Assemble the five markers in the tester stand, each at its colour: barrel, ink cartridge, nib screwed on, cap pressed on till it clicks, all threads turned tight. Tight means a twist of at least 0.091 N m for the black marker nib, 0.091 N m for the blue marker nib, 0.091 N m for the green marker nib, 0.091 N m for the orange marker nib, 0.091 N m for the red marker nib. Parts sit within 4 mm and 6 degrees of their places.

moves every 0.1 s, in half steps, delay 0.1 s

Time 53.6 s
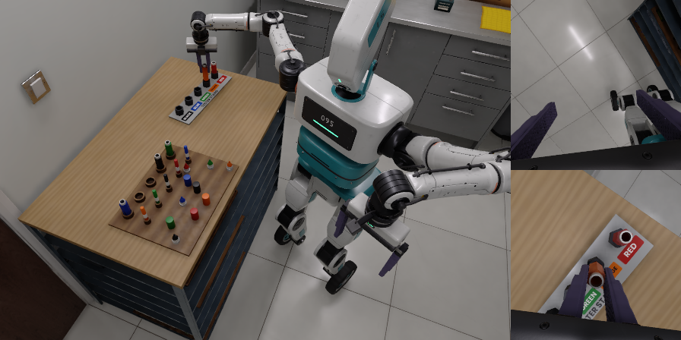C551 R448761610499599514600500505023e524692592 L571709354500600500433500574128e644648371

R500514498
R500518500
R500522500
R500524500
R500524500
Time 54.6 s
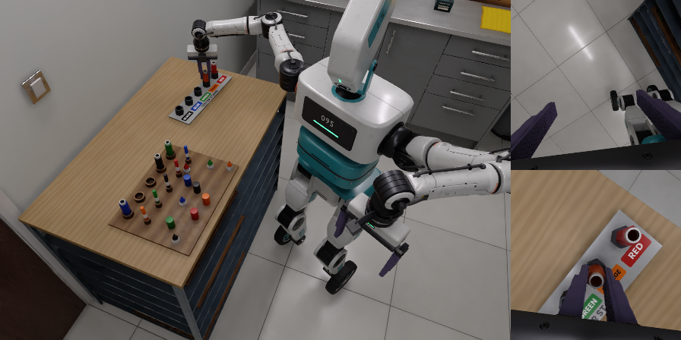C551 R448770609499599514600500505023e523694592 L571710354500600500433500574128e644649371

hold
R500502500500500500513
hold
hold
hold
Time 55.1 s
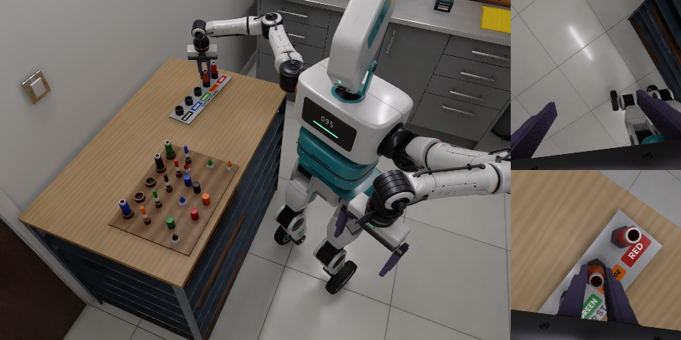C551 R448770609499599514600500505036e523694592 L571709354500600500433500574128e644649371

R500496500
R500476500
R500452500500500500506
R500428492e502490500
R496420479
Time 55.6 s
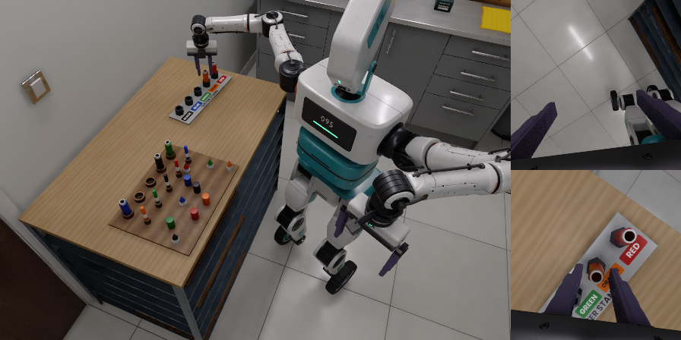C551 R448760609499599514600500505042e524692592 L571709354500600500433500574128e644648371

R488446447
R480482414502498500500
R475498399500496500500
R475500399e463506491
R477500400500498500500e456508487
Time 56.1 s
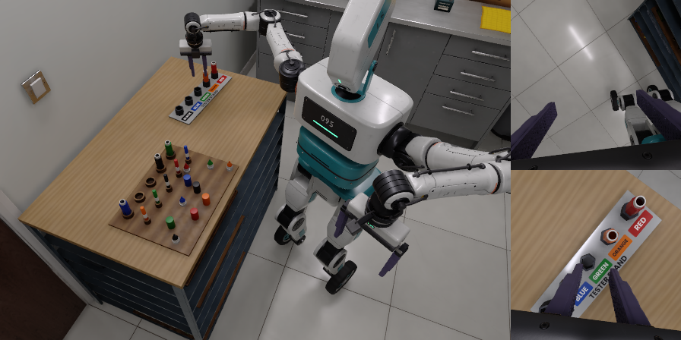C551 R443753587499599514600500506042e518690591 L571709354500600500433500574128e644649371

R477500400500498500500e452506484
R477500400498498500500e447506481
R477500400498496500500e447508479
R477502400e444506475
R477500400e441510470
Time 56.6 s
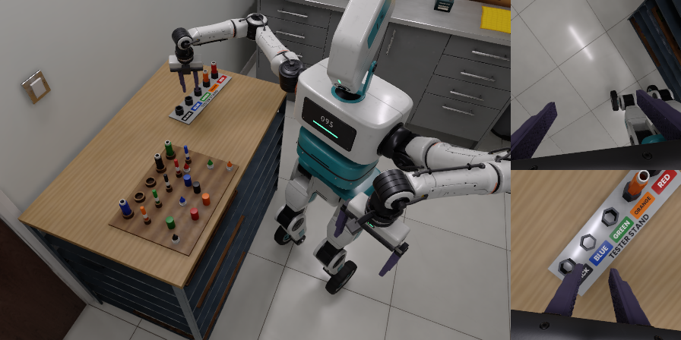C551 R437753559498599514600500509042e504692585 L571709354500600500433500574128e644649371

R477500400500498500500e436512463
R477500400500496500500
R477500400
R477500400498498500500
R477500400498498500500
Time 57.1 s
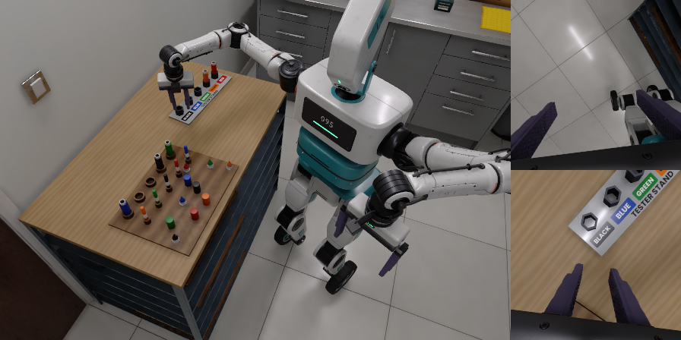C551 R430753532498599514599500511042e486696573 L571709354500600500433500574128e644649371

R477500402500498500500
R475500399500496500500
R477500400
R477500402
R480504408500498502500e463504429
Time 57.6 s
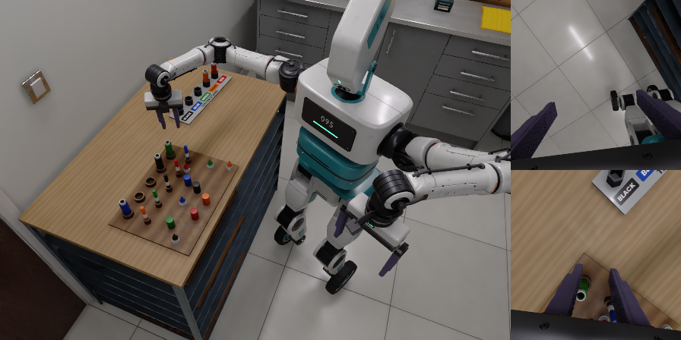C551 R424753504499599514599499513042e470700553 L571709354500600500433500574128e644649371

R487520440e478500455
R495532475
R497524495
hold
hold
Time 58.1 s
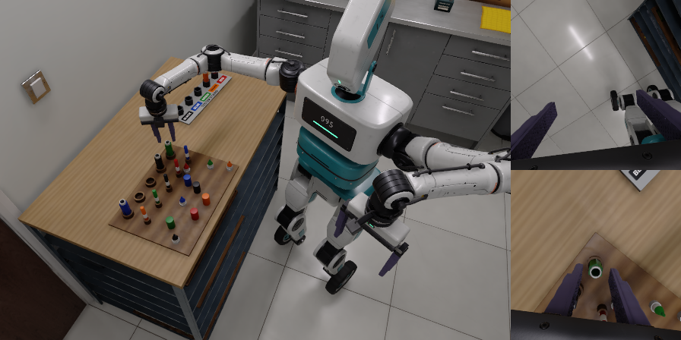C551 R421758496498599514599500514042e467700546 L571709354500600500433500574128e644649371

hold
R502514500
R500532500
R500544500
R500546500
R500540500
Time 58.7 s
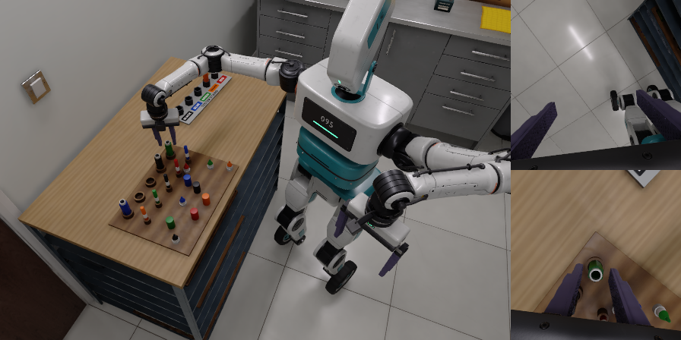C551 R422765496498599514599500514042e467703547 L571709354500600500433500574128e644649371

R500528500
R500514500
hold
hold
R500500500500498500476
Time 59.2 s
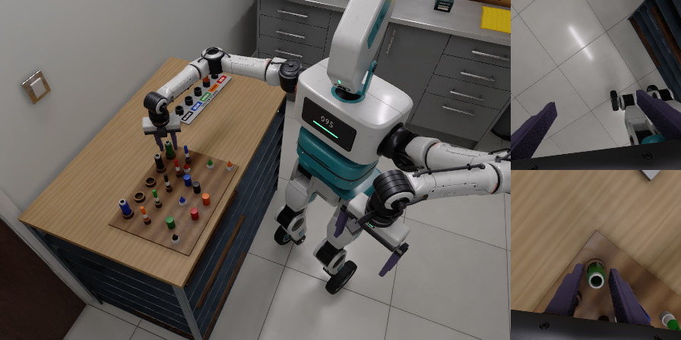C551 R422770496498599514599500514042e467704547 L571709354500600500433500574128e644649371

hold
hold
hold
hold
hold
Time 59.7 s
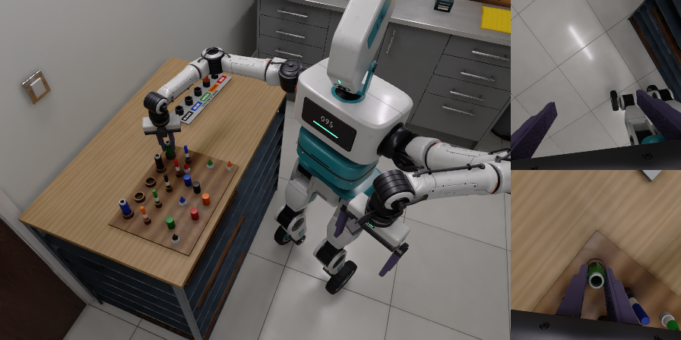C551 R422770496498599514599500515023e467704547 L571709354500600500433500574128e644649371

hold
hold
R500476502500500500494
R502454511
R509458547498502500500
R516478585500504500500
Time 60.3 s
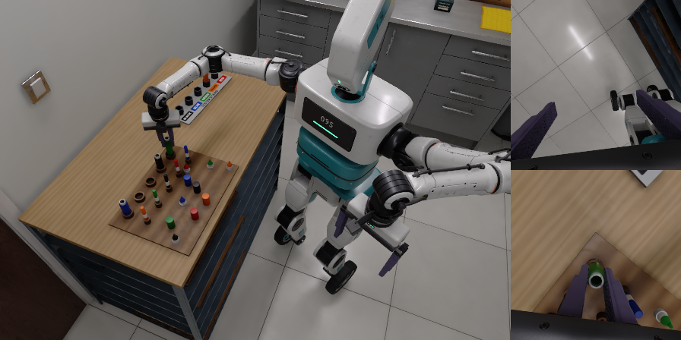C551 R422763500498599514599500514023e469702551 L571709354500600500433500574128e644649371

R518490602
R518494604500502498500
R518494604500504498500
R518494604
R518494604500504500500
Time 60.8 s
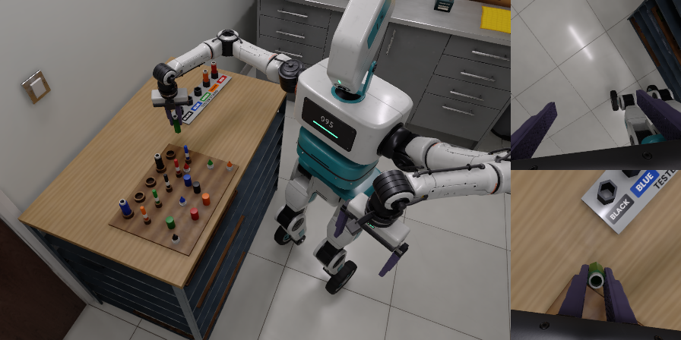C551 R428761529498599514599500512023e483697571 L571709354500600500433500574128e644649371

R520494604
R520496604502504500500
R518496604e557484540
R518494604500502498500e558490536
R518494604500504498500e557492532
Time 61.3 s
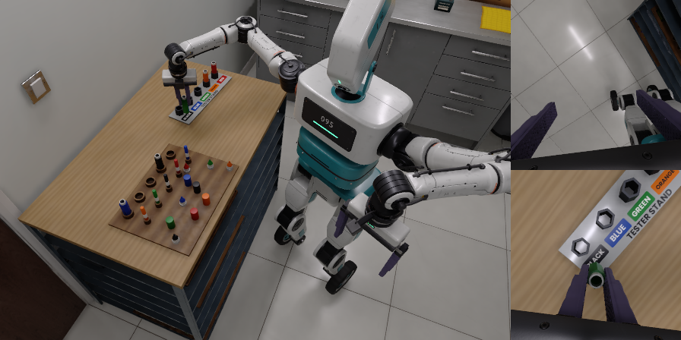C551 R433760557499599514600500509023e500691584 L571709354500600500433500574128e644649371

R518494604
R518494604502502500500
R518494604502504500500
R517496599
R515496578
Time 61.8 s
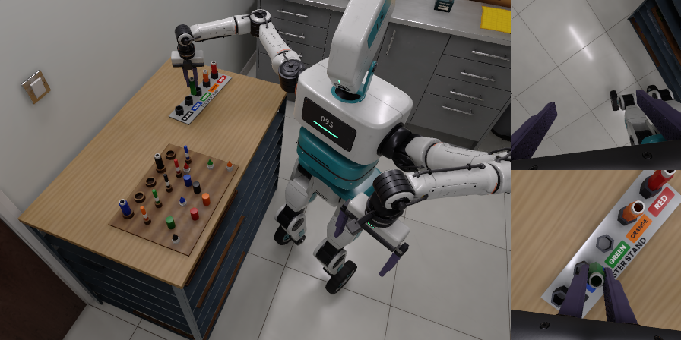C551 R438758586499599514600500505023e513688589 L571709354500600500433500574128e644649371

R509498555502502500500
R505502527
R500506508e504506501
R500506500500500500500e502506500
Re498508502
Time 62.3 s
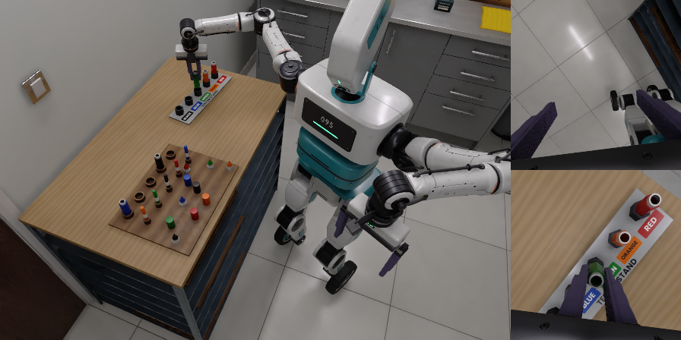C551 R440759593499599515600500505023e515688590 L571709354500600500433500574128e644649371

hold
hold
hold
hold
R500506500
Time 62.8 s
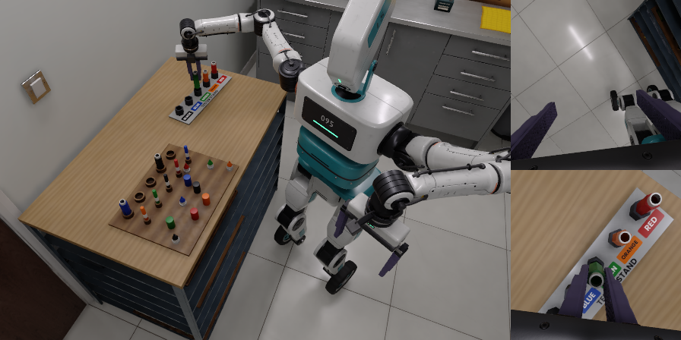C551 R440759593500599515600500505023e515689590 L571709354500600500433500574128e644648371

R500512500
R500514500
R500512500
R500512500
R500514500
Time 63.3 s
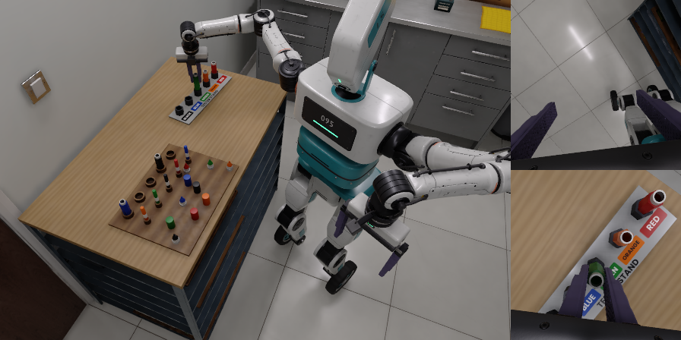C551 R440763593499599515600500505023e515689590 L571709354500600500433500574128e644648371

R500518500
R500522500
R500524500
R500522500
R500518500
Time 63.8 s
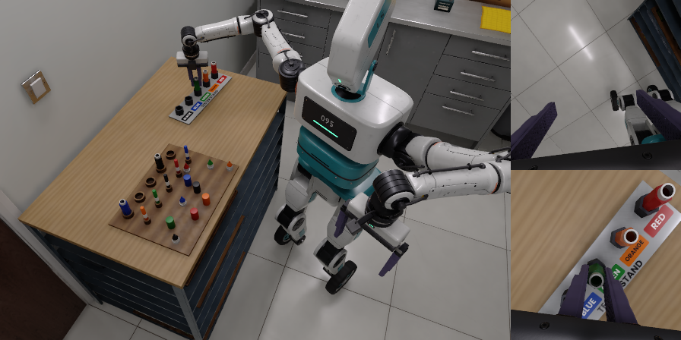C551 R440768593500599515600500505023e514690590 L571709354500600500433500574128e644648371

R500512498
R500506500
hold
hold
R500504500500500500513
hold
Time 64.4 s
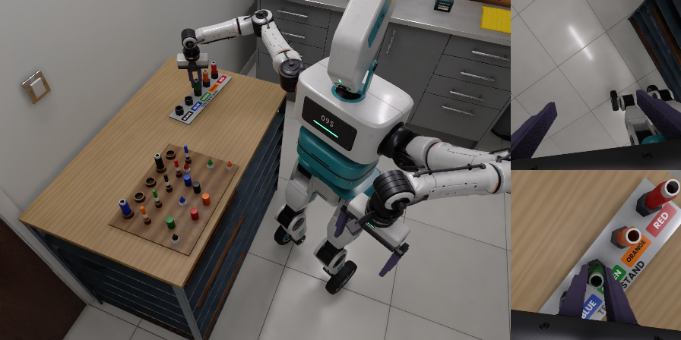C551 R440770593499599515600500505023e514690590 L571709354500600500433500574128e644648371

hold
hold
R500494500
R500472500
R500448498500500500506
